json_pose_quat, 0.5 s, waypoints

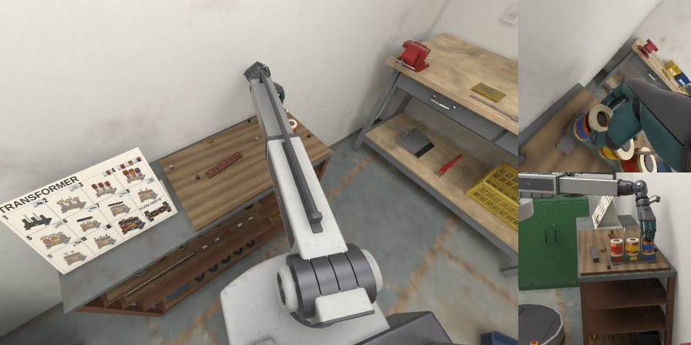R 865 -200 137, 0 0 -100, 35 -94 0, 51, tips 15 13 123, 21 78 123, 4 79 123, -13 72 119, -27 74 108. Base. Camera 23 148 837, 54 -18 -82, -32 -95 0
{"arm": {"position": [0.865, -0.200, 0.137], "rotation": [0.001, -0.984, -0.176, -0.002], "gripper": 0.051, "thumb": [0.015, 0.013, 0.123], "index": [0.021, 0.078, 0.123], "middle": [0.004, 0.079, 0.123], "ring": [-0.013, 0.072, 0.119], "little": [-0.027, 0.074, 0.108]}, "base": [0.000, 0.000, 0.000]}

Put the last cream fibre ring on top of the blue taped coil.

{"arm": {"position": [0.865, -0.200, 0.126], "gripper": 0.035, "thumb": [0.014, 0.018, 0.121], "index": [0.021, 0.073, 0.123], "middle": [0.004, 0.074, 0.122]}}
